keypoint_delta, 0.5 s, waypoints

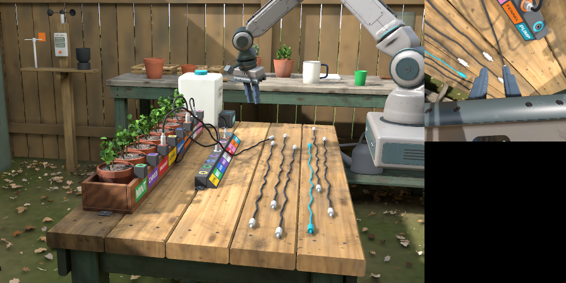R 150 307 1790, 20 96 19, -69 0 72, 23. Base. Camera 487, 0 25 97, 100 -1 0

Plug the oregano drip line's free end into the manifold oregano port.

R544672546549438610536438593 B500500500
